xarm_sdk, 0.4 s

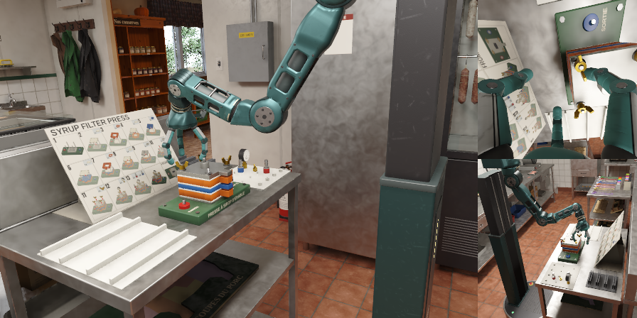R 539 57 132, 0 0 -100, -78 62 0, 92, tips 0 -53 153, 49 28 152, -46 27 152. Base. Camera -231 902 435, 53 -80 -27, -84 -54 -4
arm.set_servo_cartesian([539.5, 57.4, 132.4, -180.0, -0.3, -128.3])
arm.set_gripper_position(529)
arm.move_thumb(0.0, -53.5, 152.5)
arm.move_index(48.5, 28.0, 152.2)
arm.move_middle(-46.2, 26.7, 152.4)
base.move(0.0, 0.0, 0.0)

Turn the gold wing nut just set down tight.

arm.set_servo_cartesian([573.4, 38.2, 132.4, -179.8, 0.0, -149.4])
arm.set_gripper_position(511)
arm.move_thumb(0.0, -52.7, 152.5)
arm.move_index(43.4, 25.4, 152.8)
arm.move_middle(-46.5, 26.7, 152.4)
base.move(-0.1, 0.0, 0.0)
